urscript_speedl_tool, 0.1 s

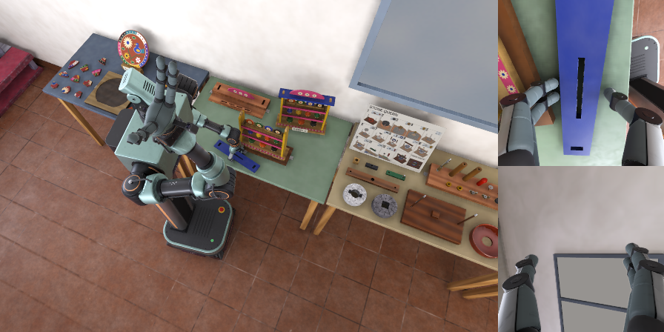R -188 466 360, 14 -93 -35, 38 -28 88, 126, tips 0 -75 146, 12 74 147, -12 74 147. L -123 1777 946, 1 100 1, -59 1 -80, 68, tips 0 44 146, 12 -41 147, -12 -41 147. Base. Camera 2553, -2 90 44, 100 3 0

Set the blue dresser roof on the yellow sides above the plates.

speedl(in_tool([0.000, 0.000, 0.000, 0.00, 0.00, 0.00]), a=5) # right
rq_move(0) # right
set_thumb([0.000, 0.000, 0.000]) # right
set_index([0.000, 0.000, 0.000]) # right
set_middle([0.000, 0.000, 0.000]) # right
speedl(in_tool([-0.006, 0.001, -0.013, 0.00, 0.00, 0.00]), a=5) # left
rq_move(136) # left
set_thumb([0.000, -0.010, 0.000]) # left
set_index([0.000, 0.019, 0.001]) # left
set_middle([0.000, 0.009, 0.002]) # left
set_base([0.000, 0.000, 0.00])
